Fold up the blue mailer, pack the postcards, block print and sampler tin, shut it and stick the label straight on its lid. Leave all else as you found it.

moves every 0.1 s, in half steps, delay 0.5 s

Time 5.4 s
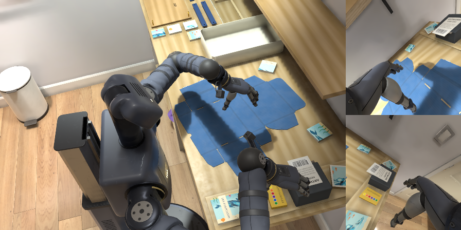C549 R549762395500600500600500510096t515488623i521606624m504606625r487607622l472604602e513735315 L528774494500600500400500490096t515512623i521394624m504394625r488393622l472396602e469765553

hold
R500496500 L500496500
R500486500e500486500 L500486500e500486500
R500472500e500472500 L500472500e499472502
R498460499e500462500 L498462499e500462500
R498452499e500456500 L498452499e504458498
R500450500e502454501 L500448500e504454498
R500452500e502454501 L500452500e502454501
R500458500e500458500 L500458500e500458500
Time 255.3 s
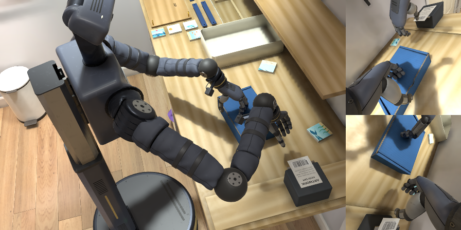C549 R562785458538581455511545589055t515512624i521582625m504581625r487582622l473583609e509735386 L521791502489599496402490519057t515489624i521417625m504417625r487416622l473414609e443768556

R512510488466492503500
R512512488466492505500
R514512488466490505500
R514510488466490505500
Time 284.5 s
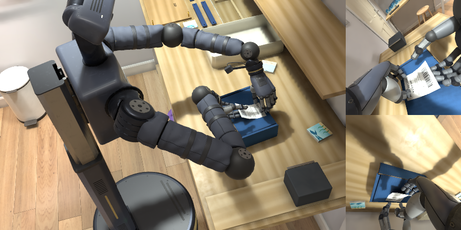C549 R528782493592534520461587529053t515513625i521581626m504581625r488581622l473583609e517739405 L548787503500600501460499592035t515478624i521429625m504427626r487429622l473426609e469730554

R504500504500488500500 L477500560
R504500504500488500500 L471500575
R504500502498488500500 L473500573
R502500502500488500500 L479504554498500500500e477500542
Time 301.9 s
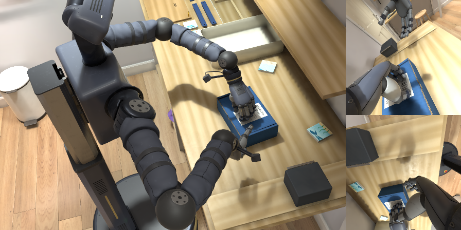C549 R529769449552533579473594478087t515496625i521598625m504598625r488599622l472599605e475703352 L528791497501600498460502592034t515478624i521429626m504428625r487429622l473426609e460733571

L496464516496500498500
L492472524496498498500
L489480536496496498500e479490536
L485480558494494498500e463492553
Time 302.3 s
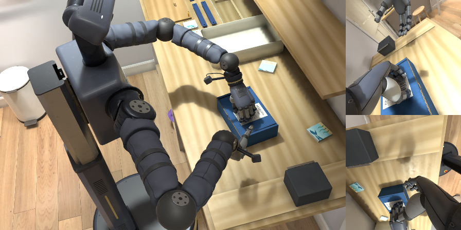C549 R529769448552533579473594479087t515496625i521598625m504598625r488599622l472599605e475703352 L528791496499600503460497592034t515478624i521429625m504429625r487429622l473426609e461733569

L480478576492492496500e451494563
L476478589492492496500e439496567
L474476593490490496500e435498563
L474476591490490496500e431498559
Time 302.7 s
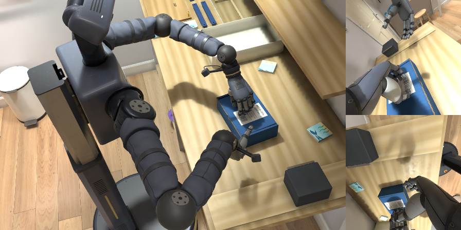C549 R529769449552533579473594479087t515496625i521598625m504598625r488599622l472599605e475703352 L526784500500600500459501591034t515478624i521429626m504429625r487429622l473426609e459731573

L476478584492492496500
L483482566494494498500
L489490544496496498500
L494496522
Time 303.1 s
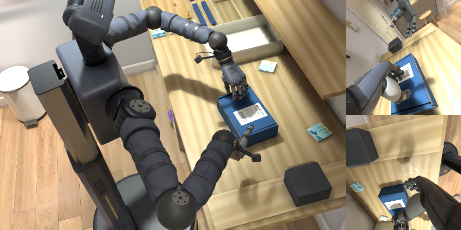C549 R529769449552533579473594479087t515496625i521598625m504598625r488599622l472599605e475703352 L522780517504600494454507588034t515478624i521429626m504429625r487429622l473426609e449729586

L498498506
hold
hold
hold
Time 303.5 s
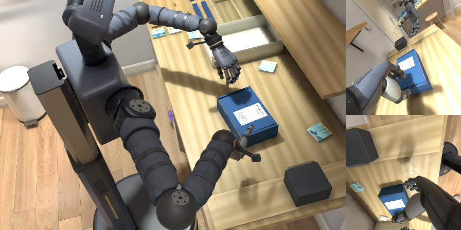C549 R529769449552533579473594479087t515496625i521598625m504598625r488599622l472599605e475703352 L518775534507599488449514585034t515478624i521429626m504429625r487429622l473426609e435729597

hold
R498500500
R496498500
hold
hold
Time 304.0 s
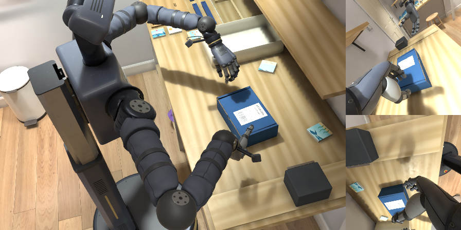C549 R529769449552533579473594479087t515496625i521598625m504598625r488599622l472599605e475703352 L517775535507599488449514585034t515478624i521429626m504429625r487429622l473426609e433729598

hold
hold
hold
hold
hold
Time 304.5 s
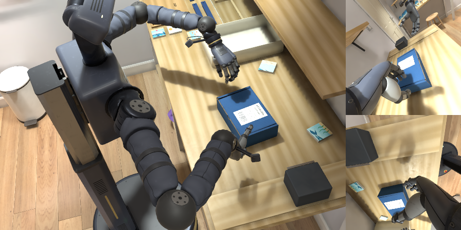C549 R528769449552533579473594479087t515496625i521598625m504598625r488599622l472599605e475703352 L517775535507599488449514585034t515478624i521429626m504429625r487429622l473426609e433729598

hold
hold
hold
hold
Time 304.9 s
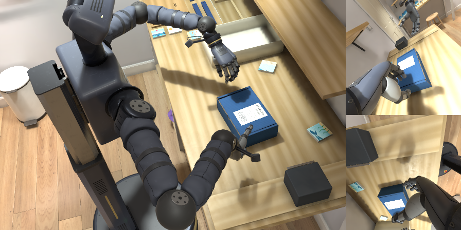C549 R528769449552533579473594479087t515496625i521598625m504598625r488599622l472599605e475703352 L517775535507599488449514585034t515478624i521429626m504429625r487429622l473426609e433729598

hold
hold
hold
hold
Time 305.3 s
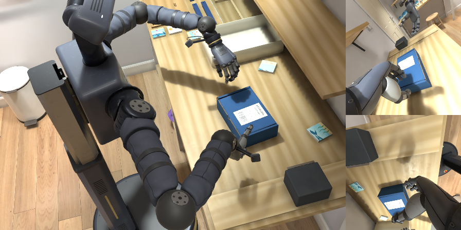C549 R528769449552533579473594479087t515496625i521598625m504598625r488599622l472599605e475703352 L517775535507599488449514585034t515478624i521429626m504429625r487429622l473426609e433729598

done
